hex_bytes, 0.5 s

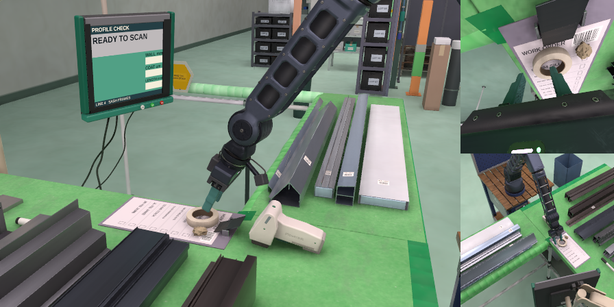R -43 482 932, -39 91 15, -35 0 -94, 48. Camera 526, 0 36 93, 100 0 0

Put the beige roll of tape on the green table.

8047FF8DB80080080090B
